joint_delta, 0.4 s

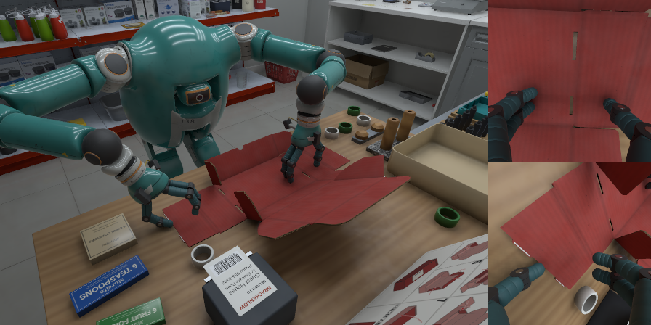R joints 63 89 -37 113 99 -53 -21, 526 -255 831, 31 47 -83, 43 71 56, 62, tips 0 -41 137, 12 37 138, -12 37 138. L joints 100 50 -61 93 83 -95 -26, 546 110 818, 2 -1 -100, 0 100 -1, 93, tips 0 56 145, 12 -52 146, -12 -57 147. Torso joints 366. Base. Camera 1023 -424 1335, -67 46 -58, 58 82 -2

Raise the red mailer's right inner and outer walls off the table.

R505494500503500500510486t500506500i500500500m500500500 L490499494499493509498499t500499501i500499501m500500500 B500500500
